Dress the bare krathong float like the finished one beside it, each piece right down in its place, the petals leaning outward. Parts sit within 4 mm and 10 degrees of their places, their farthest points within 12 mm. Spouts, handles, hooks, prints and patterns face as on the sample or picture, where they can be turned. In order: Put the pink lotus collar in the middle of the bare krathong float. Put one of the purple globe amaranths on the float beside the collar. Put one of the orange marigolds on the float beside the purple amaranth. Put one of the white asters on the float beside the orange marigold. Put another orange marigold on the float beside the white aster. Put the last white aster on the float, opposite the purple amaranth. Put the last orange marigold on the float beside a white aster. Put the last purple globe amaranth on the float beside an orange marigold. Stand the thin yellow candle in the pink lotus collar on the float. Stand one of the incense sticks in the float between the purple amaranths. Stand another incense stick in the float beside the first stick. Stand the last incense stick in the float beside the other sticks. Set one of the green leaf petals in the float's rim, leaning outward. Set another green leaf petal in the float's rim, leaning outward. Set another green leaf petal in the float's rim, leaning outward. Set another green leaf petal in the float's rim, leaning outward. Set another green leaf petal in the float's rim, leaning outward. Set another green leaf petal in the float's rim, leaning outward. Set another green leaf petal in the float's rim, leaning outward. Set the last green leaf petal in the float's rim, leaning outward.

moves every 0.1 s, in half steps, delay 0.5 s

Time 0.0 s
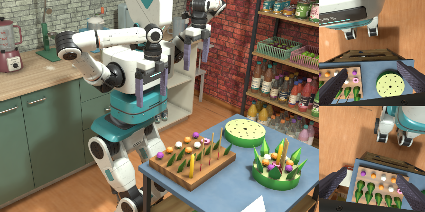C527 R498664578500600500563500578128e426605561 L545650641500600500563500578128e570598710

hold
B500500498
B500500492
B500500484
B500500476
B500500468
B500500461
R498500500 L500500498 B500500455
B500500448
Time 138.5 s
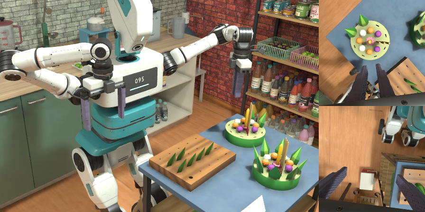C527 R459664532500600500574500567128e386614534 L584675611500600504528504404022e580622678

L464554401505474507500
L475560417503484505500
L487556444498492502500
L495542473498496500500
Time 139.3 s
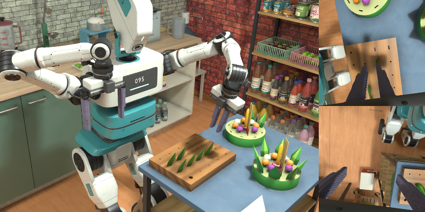C527 R459664532500600500574500567128e386614534 L561695568482597519569526433022e573624630

hold
hold
L498508502
L496520503
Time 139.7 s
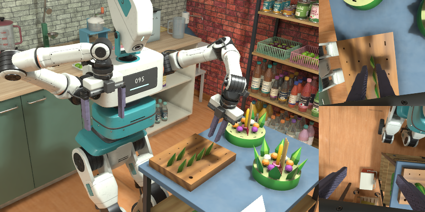C527 R459664532500600500574500567128e386614534 L561698567482597518570525433022e574626630

L495536505e505506503
L492548510e507510505
L490554510e509514504
L490554510
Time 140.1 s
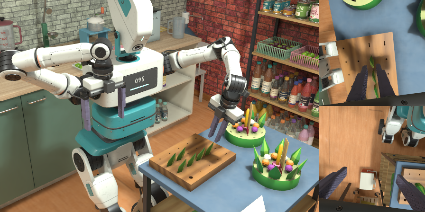C527 R459664532500600500574500567128e386614534 L561698567482597518570525433022e574626630

L491540508
L495524505
hold
L500502500
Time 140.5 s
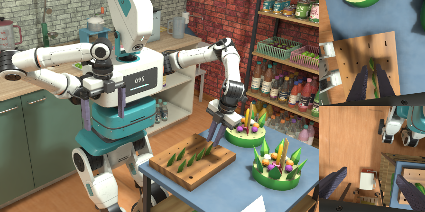C527 R459664532500600500574500567128e386614534 L559709568482597518570525433022e575629630

hold
hold
L500500500500500500478
hold
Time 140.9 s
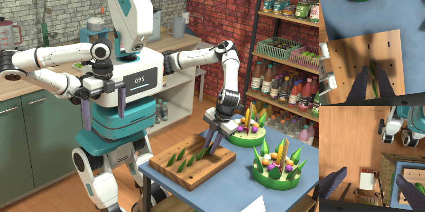C527 R459664532500600500574500567128e386614534 L558715570482597518570525433022e576631630

hold
hold
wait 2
L500490500
L500472500
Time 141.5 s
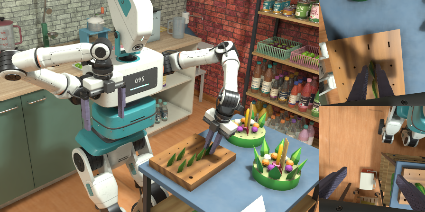C527 R459664532500600500574500567128e386614534 L558715569482597518570525433012e576631630

L502454500
L502440502
L520436510500498500500
L550440525500494500500
L581452537500488502500
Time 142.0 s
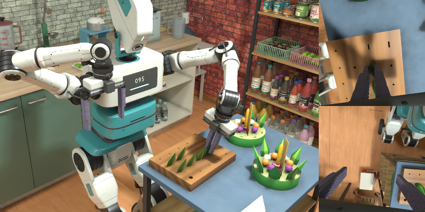C527 R459664532500600500574500567128e386614534 L558712570482597518570525433012e576629631

L603466547500482502500
L615478553502478500500
L617486556502478498500
L618490558502476498500
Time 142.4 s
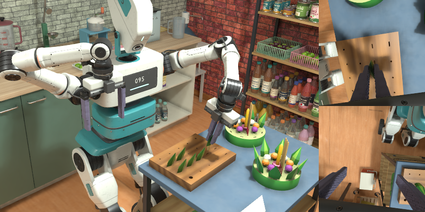C527 R459664532500600500574500567128e386614534 L563699572482597517571525434012e576625635

L617494562502476498500
L612500569500480498500
L605504575500484498500
L593512577502488500500e509518516
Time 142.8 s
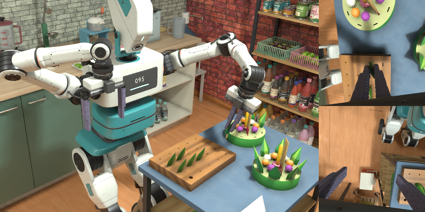C527 R459664532500600500574500567128e386614534 L585693582479597514579526445012e581626646

L572524575e508516521
L548532556502500498500
L523532532
L507522513
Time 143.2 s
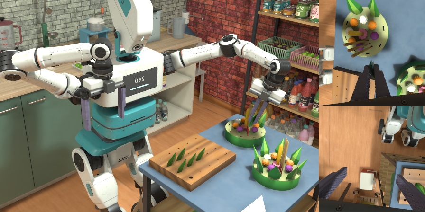C527 R459664532500600500574500567128e386614534 L610692596477597510588525459012e584631652

L500510502
hold
hold
hold
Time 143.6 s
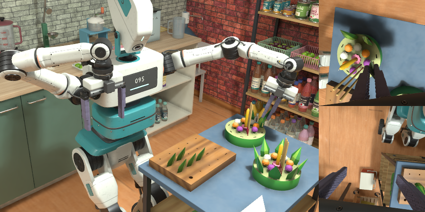C527 R459664532500600500574500567128e386614534 L624698610476597510589526463012e586634657

L500510500
L500520500
L500524500
L500522500
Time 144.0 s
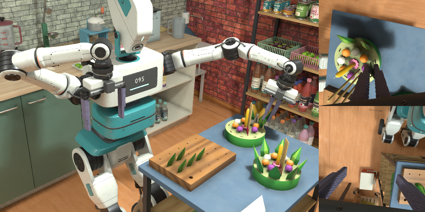C527 R459664532500600500574500567128e386614534 L624700611477597510589525462012e586635657

L500520500
L500518500
L500520500
L500526500
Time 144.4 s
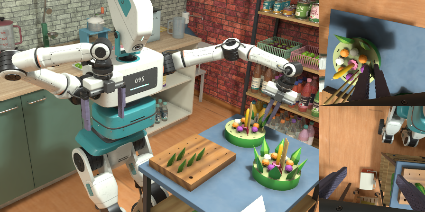C527 R459664532500600500574500567128e386614534 L624704611477597511589525462012e587636658

L500532500
L500534500e505522507
L500528500
L502520500
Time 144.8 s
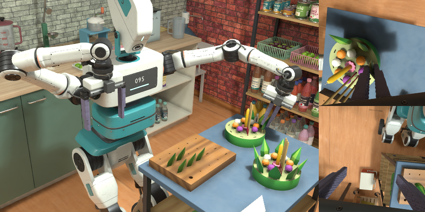C527 R459664532500600500574500567128e386614534 L624708611477597510589525462012e587638658

L502508500
L500502500
hold
hold
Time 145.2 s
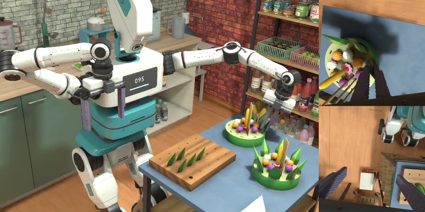C527 R459664532500600500574500567128e386614534 L624712611477597510589526462012e588641658

hold
L502500500500500500510
hold
hold
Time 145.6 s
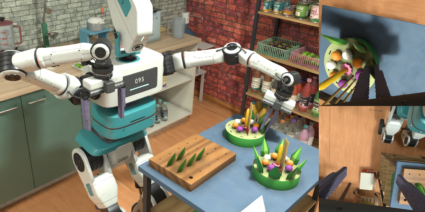C527 R459664532500600500574500567128e386614534 L624712611477597510589525462012e588641658

hold
L500500500
hold
L502492500
L505476497
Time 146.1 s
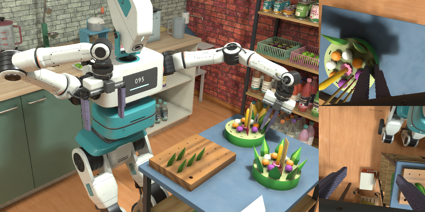C527 R459664532500600500574500567128e386614534 L624712611477597510589526462022e588641658

L509456494
L513438491
L510424480
L503412463
L479418445
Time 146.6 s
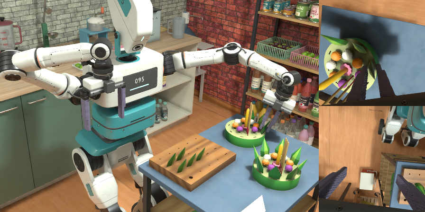C527 R459664532500600500574500567128e386614534 L624711611477597510589526462022e588640658

L450436433
L425458429500506500500
L407478433500516500500
L396492439500528500500
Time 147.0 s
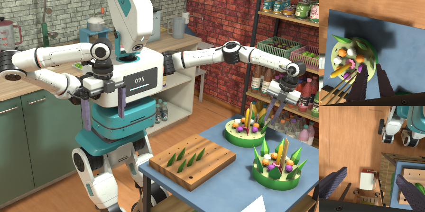C527 R459664532500600500574500567128e386614534 L627696608477597510589525462022e585636647

L391500442498540500500e489474494
L389508445498540502500e485478485
L389512447500530502500
L389516447500518502500
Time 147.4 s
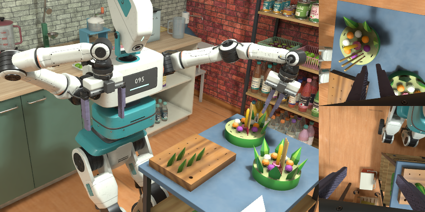C527 R459664532500600500574500567128e386614534 L611683591478597512587525457022e581630642

L391520444
L394524440
L397528435
L410534436
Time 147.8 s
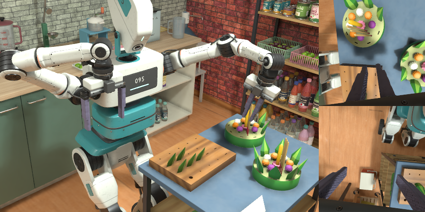C527 R459664532500600500574500567128e386614534 L590684580481597517574525437022e578625639

L432538444
L455538458
L475532478
L490522492498500500500
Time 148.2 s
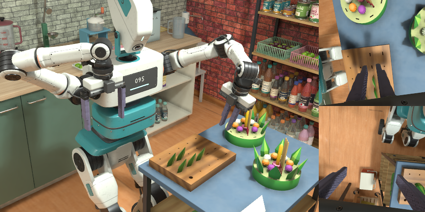C527 R459664532500600500574500567128e386614534 L563689566482597518570525433022e572625629

hold
hold
hold
hold
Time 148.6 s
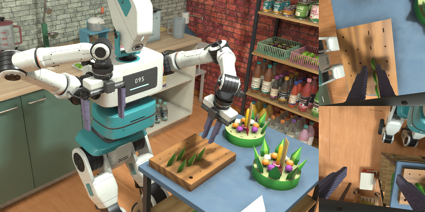C527 R459664532500600500574500567128e386614534 L552697557482597518570526433022e568628620

L498508502
L497518505
L493536507
L491550508
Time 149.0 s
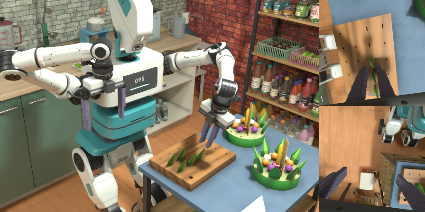C527 R459664532500600500574500567128e386614534 L552699556482597518570525433022e568629619

L490554510
L490550510
L493540507
L495524503
L498510500
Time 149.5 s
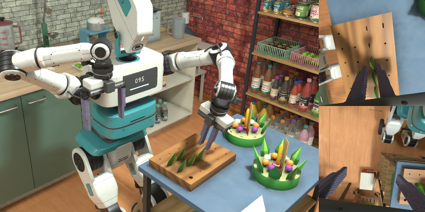C527 R459664532500600500574500567128e386614534 L550704558482597518570525433022e570631620

hold
L500500500
hold
L500500500500500500478
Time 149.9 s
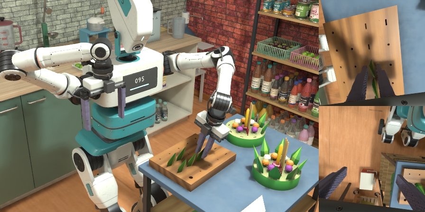C527 R459664532500600500574500567128e386614534 L549714559482597518570525433022e571634620

hold
hold
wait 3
L500498500
L500482500
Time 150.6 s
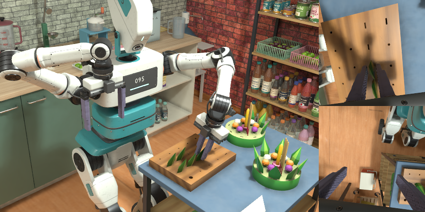C527 R459664532500600500574500567128e386614534 L548715559482597518570525433012e571634620

L500460500
L500442502500502500500
L505432507500506500500e490464512
L520428531500524500500
L536432558500544500500
L547450574500570500500
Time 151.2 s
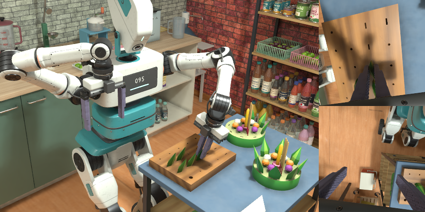C527 R459664532500600500574500567128e386614534 L548712559482597518570525433012e571632621

L551470580502590500500
L550484576502600500500
L549490570502602500500
L548492568502604500500
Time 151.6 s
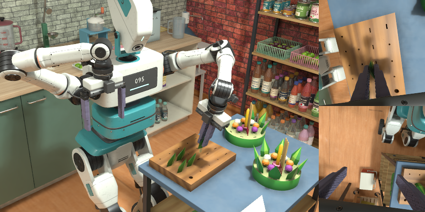C527 R459664532500600500574500567128e386614534 L551697564484597519561525424012e572625627

L548494566502604500500
L547496564502604500500e525508585
L545498562500604502500e521514596
L543500563500604502500e519526604
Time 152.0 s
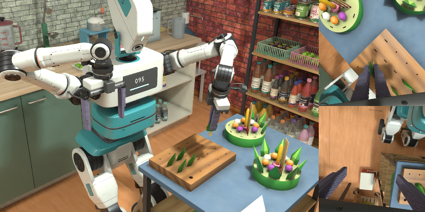C527 R459664532500600500574500567128e386614534 L563691581500597524499524403012e577624640

L543500561502604500500
L541500561502604500500
L539504562502604500500
L536506560502600500500
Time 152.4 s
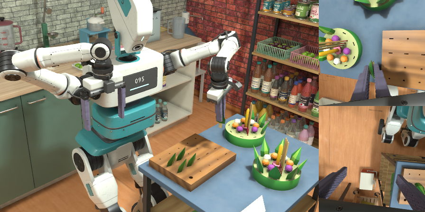C527 R459664532500600500574500567128e386614534 L573690595518597517430525433012e583626659

L532506557502596500500
L533506561502594500500
L534510569502592500500
L537518574502580502500
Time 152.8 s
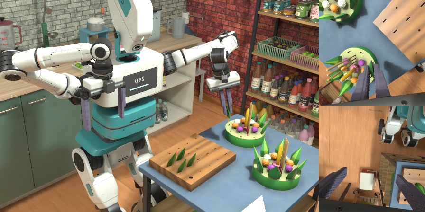C527 R459664532500600500574500567128e386614534 L583690609525597498403525504012e585637685

L538530578502562500500
L529534562502538500500
L515532534502518500500
L506522511
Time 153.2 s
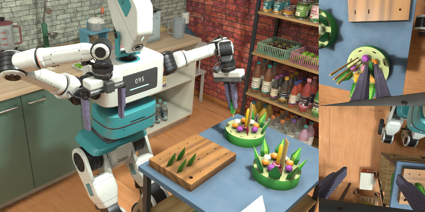C527 R459664532500600500574500567128e386614534 L590691623518597482431526568012e577652708

L502510502
hold
hold
L500510500
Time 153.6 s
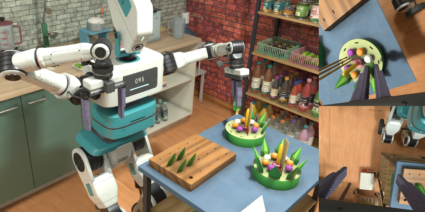C527 R459664532500600500574500567128e386614534 L597698638509597477463525589012e569661719

L500520500
L500524500
L500522500e493510505
L500520500e495512505
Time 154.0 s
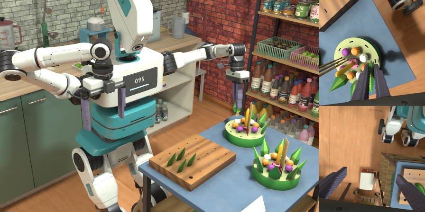C527 R459664532500600500574500567128e386614534 L598700638509597477463525590012e569661720

L500518500
L498522500
L498526500
L500530500
